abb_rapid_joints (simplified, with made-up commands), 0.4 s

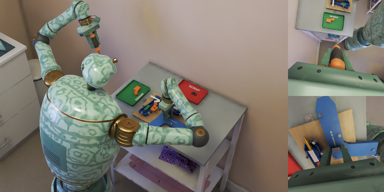R joints 98 53 -70 126 -135 129 113, 454 -217 50, 0 0 -100, -100 -5 0, 31. L joints 124 69 -65 106 -103 135 92, 448 293 256, 0 -43 -90, -100 0 0, 31. Torso joints 149. Base. Camera -623 -1019 1514, 53 48 -70, 67 -75 0
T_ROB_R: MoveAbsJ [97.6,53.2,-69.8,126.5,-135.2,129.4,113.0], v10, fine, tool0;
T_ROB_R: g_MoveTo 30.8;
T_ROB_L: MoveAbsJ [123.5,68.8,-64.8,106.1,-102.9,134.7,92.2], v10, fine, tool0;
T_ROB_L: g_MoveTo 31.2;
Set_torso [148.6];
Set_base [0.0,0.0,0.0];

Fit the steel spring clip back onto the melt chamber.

T_ROB_R: MoveAbsJ [97.5,53.1,-69.8,126.5,-135.2,129.4,113.2], v10, fine, tool0;
T_ROB_R: g_MoveTo 0.0;
T_ROB_L: g_MoveTo 0.0;
Set_base [0.0,-0.1,0.0];
